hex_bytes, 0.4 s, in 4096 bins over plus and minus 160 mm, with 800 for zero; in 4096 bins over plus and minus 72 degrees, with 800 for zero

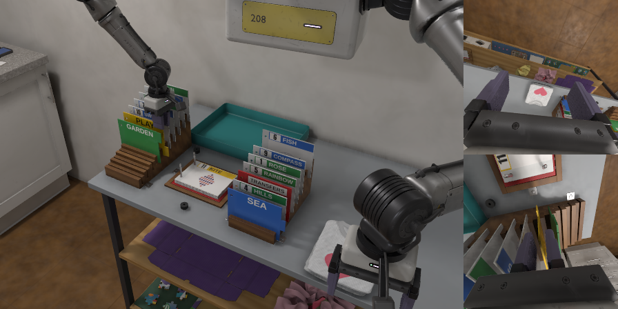R -230 756 1261, -2 100 -5, -52 -5 -85, 18. L 205 556 434, 0 100 0, -92 0 40, 94. Base. Camera 943, 0 57 82, 100 0 0

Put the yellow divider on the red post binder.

7987F78AC83F7F27F2CE9800800800800800800000800800800
